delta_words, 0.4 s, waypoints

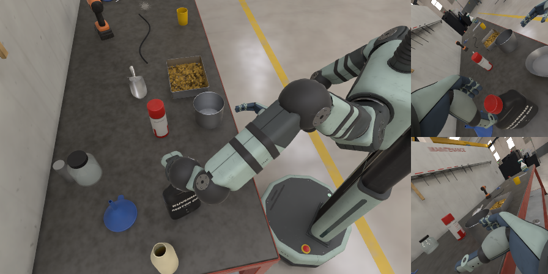R 145 794 678, -90 10 -43, -44 -1 90, 81, tips 13 -11 103, 18 88 105, 4 89 105, -11 90 103. L -78 656 350, -1 100 1, 45 1 -89, 56, tips 12 -5 105, 18 -74 105, 3 -74 105, -10 -74 102. Camera 910, -1 81 59, 100 1 0

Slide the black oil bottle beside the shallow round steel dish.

R right 0t501500501i500501500m500500500r500500500 L right 1 down 32 away 1 tipaway 0 open 1t500500500i500499500m500500500r500500500
